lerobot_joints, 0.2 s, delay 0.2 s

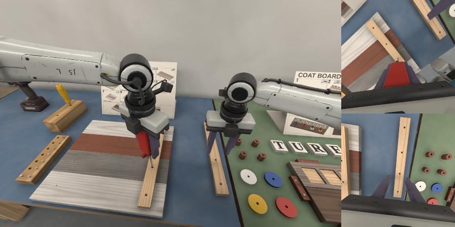R joints 85 41 -86 103 86 -92 -112, 453 -176 89, 0 0 -100, -11 -99 0, 54. L joints 111 24 -107 105 -73 78 40, 413 69 145, 1 0 -100, -59 -81 -1, 42. Torso joints 316. Base. Head 0 40. Camera 153 0 515, 77 0 -64, 0 -100 0
{"right_j1.pos": 84.6, "right_j2.pos": 41.3, "right_j3.pos": -85.7, "right_j4.pos": 103.4, "right_j5.pos": 86.2, "right_j6.pos": -91.8, "right_j7.pos": -111.6, "right_grip.pos": 42, "left_j1.pos": 111.4, "left_j2.pos": 23.8, "left_j3.pos": -107.2, "left_j4.pos": 104.6, "left_j5.pos": -73.0, "left_j6.pos": 77.7, "left_j7.pos": 40.1, "left_grip.pos": 33, "t1.pos": 316.2, "forward.pos": 0.0, "left.pos": 0.0, "turn_left.pos": 0.0, "pan.pos": -0.1, "tilt.pos": 40.0}

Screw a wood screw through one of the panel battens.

{"right_j1.pos": 84.7, "right_j2.pos": 41.1, "right_j3.pos": -85.6, "right_j4.pos": 102.9, "right_j5.pos": 86.3, "right_j6.pos": -91.9, "right_j7.pos": -111.8, "right_grip.pos": 42, "left_j1.pos": 110.3, "left_j2.pos": 23.9, "left_j3.pos": -108.2, "left_j4.pos": 104.9, "left_j5.pos": -74.2, "left_j6.pos": 76.4, "left_j7.pos": 39.8, "left_grip.pos": 25, "t1.pos": 315.3, "forward.pos": -0.1, "left.pos": 0.0, "turn_left.pos": 0.0, "pan.pos": -0.1, "tilt.pos": 40.0}
